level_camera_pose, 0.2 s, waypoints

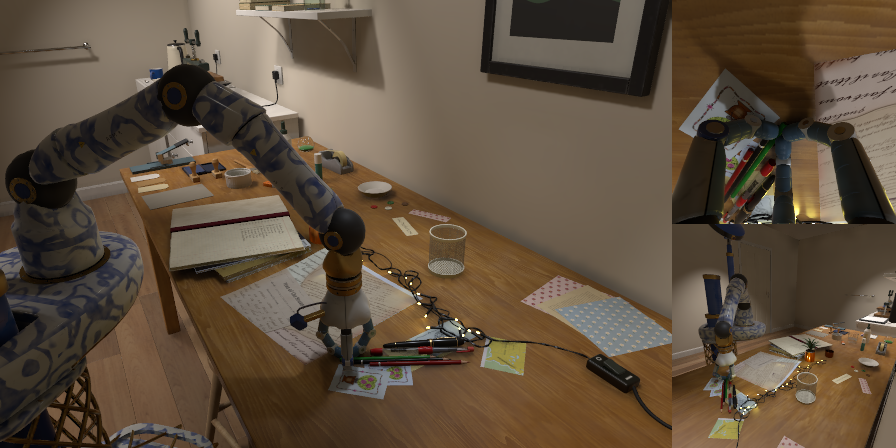R -4 598 728, 0 100 0, -2 0 100, 4, tips 0 -16 132, 7 3 134, -6 3 134. Camera 1349, -2 42 91, 100 4 0
R499650432500600500498500600004t500500500i500500500m500500500

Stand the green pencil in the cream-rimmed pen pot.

R499649432500600500498500600000t500504498i493496495m507497495
